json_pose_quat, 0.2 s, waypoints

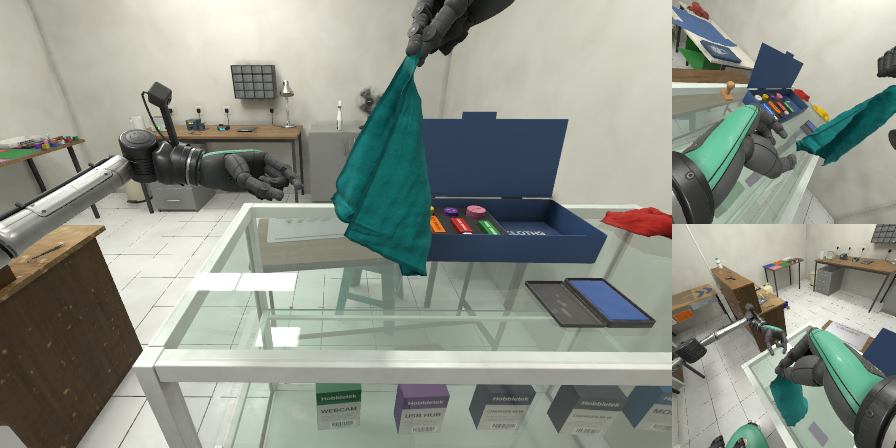R 497 -84 386, -38 56 -74, 82 57 0, 0, tips 7 45 124, 18 44 123, 6 45 63, -10 43 56, -22 42 51. L 572 76 200, -51 -80 -31, -84 54 -1, 17, tips 15 -24 124, 15 -69 125, 7 -44 74, -10 -40 66, -22 -39 59. Base. Head 0 23. Camera 129 0 369, 89 0 -46, 0 -100 0
{"right": {"position": [0.497, -0.084, 0.386], "rotation": [0.318, -0.434, -0.826, -0.169], "gripper": 0.000, "thumb": [0.007, 0.045, 0.124], "index": [0.018, 0.044, 0.123], "middle": [0.006, 0.045, 0.063], "ring": [-0.010, 0.043, 0.056], "little": [-0.022, 0.042, 0.051]}, "left": {"position": [0.572, 0.076, 0.200], "rotation": [0.513, 0.386, -0.712, 0.285], "gripper": 0.017, "thumb": [0.015, -0.024, 0.124], "index": [0.015, -0.069, 0.125], "middle": [0.007, -0.044, 0.074], "ring": [-0.010, -0.040, 0.066], "little": [-0.022, -0.039, 0.059]}, "base": [0.000, 0.000, 0.000], "head": [-0.002, 0.402]}

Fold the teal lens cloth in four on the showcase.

{"right": {"thumb": [0.017, 0.065, 0.118], "index": [0.021, 0.029, 0.116], "middle": [0.006, 0.044, 0.063], "ring": [-0.010, 0.044, 0.056], "little": [-0.021, 0.042, 0.051]}, "left": {"thumb": [0.014, -0.024, 0.124], "middle": [0.006, -0.044, 0.073], "ring": [-0.009, -0.040, 0.066], "little": [-0.021, -0.039, 0.059]}}
